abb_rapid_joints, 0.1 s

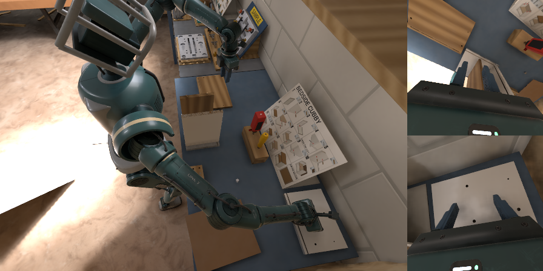R joints 63 63 -84 48 88 -28 6, 580 -637 866, 61 -22 -76, -32 -95 2, 80. L joints 126 12 -120 85 -51 76 -121, 471 36 1111, -1 1 -100, 3 -100 -1, 34. Torso joints 432. Base. Camera 93 -566 1712, 22 49 -85, 92 -40 1
T_ROB_R: MoveAbsJ [62.8,63.0,-84.4,48.4,88.3,-28.0,6.0], vmax, fine, tool0;
T_ROB_R: g_MoveTo 79.8;
T_ROB_L: MoveAbsJ [126.5,11.8,-120.5,84.6,-51.0,76.2,-120.5], vmax, fine, tool0;
T_ROB_L: g_MoveTo 33.9;
Set_torso [432.2];
Set_base [0.0,0.0,0.0];

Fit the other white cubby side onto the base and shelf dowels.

T_ROB_R: MoveAbsJ [60.5,61.6,-83.7,46.3,89.7,-26.1,4.5], vmax, fine, tool0;
